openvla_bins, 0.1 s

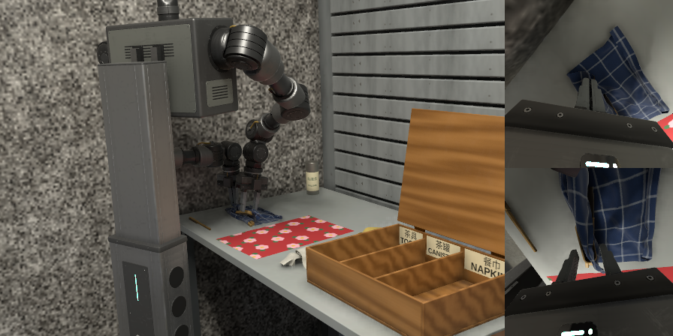R -13 148 2149, -12 99 10, 87 5 50, 40. L -69 135 2286, 9 96 26, 90 4 -44, 2. Base. Camera 639, -6 -98 -21

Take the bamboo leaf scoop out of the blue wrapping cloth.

128 131 128 128 128 128 92 128 128 128 128 128 128 0 128 128 128
